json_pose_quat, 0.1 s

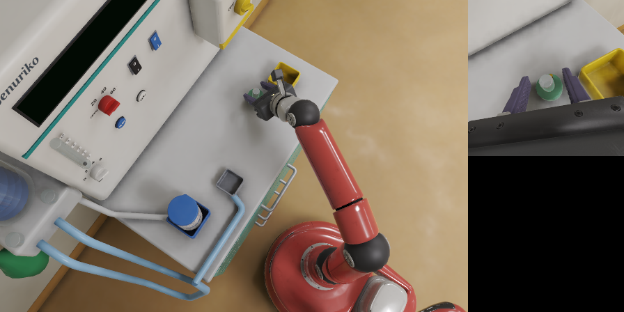R 541 -258 913, 73 -24 -64, -31 -95 0, 53. Camera 316 181 1917, 16 -23 -96, -84 -55 -1
{"arm": {"position": [0.541, -0.258, 0.913], "rotation": [0.066, 0.895, -0.144, 0.417], "gripper": 0.053}}

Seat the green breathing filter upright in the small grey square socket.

{"arm": {"rotation": [0.065, 0.895, -0.144, 0.418], "gripper": 0.017}}
